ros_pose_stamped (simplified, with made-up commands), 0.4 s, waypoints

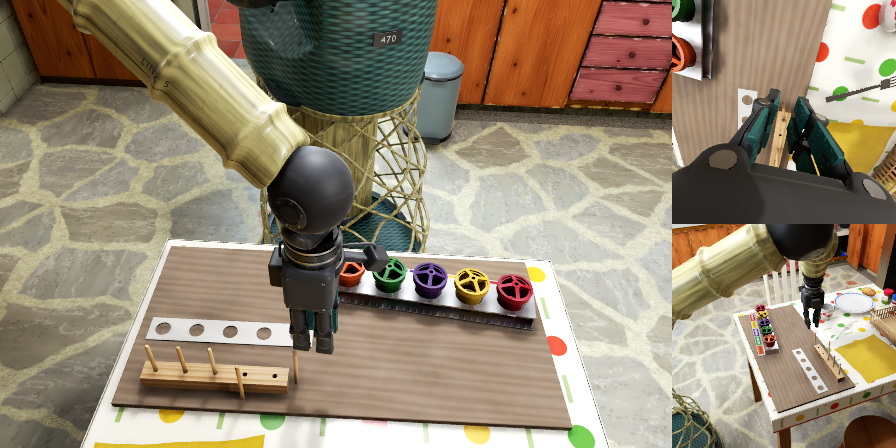R 707 -319 833, 1 1 -100, 87 -49 0, 21. Camera 1096 -446 1401, -68 26 -68, 35 94 2
pose: {position: {x: 0.7072, y: -0.3192, z: 0.8330}, orientation: {x: -0.864, y: -0.503, z: -0.006, w: 0.002}}
gripper: {position: 0.0214}

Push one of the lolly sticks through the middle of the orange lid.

pose: {position: {x: 0.7086, y: -0.3326, z: 0.8250}, orientation: {x: -0.864, y: -0.503, z: -0.001, w: -0.003}}
